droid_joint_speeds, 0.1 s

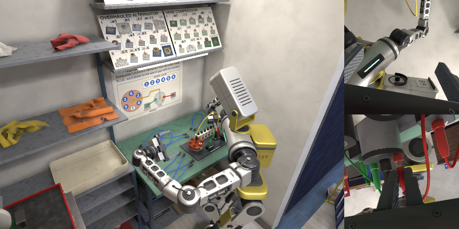R joints 49 118 -103 102 -35 86 29, 67 -417 107, -22 83 -52, -97 -25 1, 11. L joints 82 33 -76 77 -16 92 -130, 388 38 344, -69 -71 -13, 41 -53 74, 110. Torso joints 409. Base. Camera 342 911 1043, 4 -86 -52, -100 -5 -1

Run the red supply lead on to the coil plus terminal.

[-0.01, -0.03, -0.02, 0.03, -0.04, -0.07, 0.00, 1.00, 0.00, 0.01, 0.00, 0.01, 0.00, 0.00, 0.00, 0.00, 0.000, 0.000, 0.000, 0.00]
